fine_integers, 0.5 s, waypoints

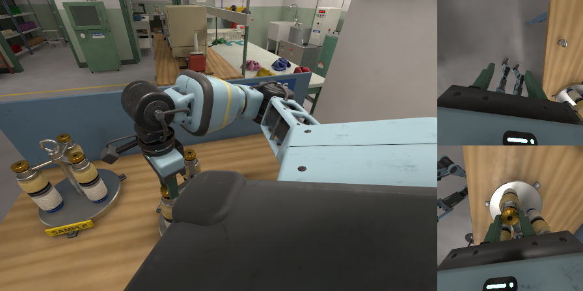R 349 -305 223, -1 -1 -100, 89 -46 0, 35. L 397 252 318, 0 1 -100, 31 -95 -1, 64. Base. Head -66 38. Camera 121 -80 578, 32 -72 -61, -91 -41 0
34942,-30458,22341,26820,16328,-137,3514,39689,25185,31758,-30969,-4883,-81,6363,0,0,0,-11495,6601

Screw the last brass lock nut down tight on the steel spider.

35274,-30161,22330,31400,851,-4,2543,39803,25279,31631,-30972,-4886,-44,6363,12,5,2,-11485,6604
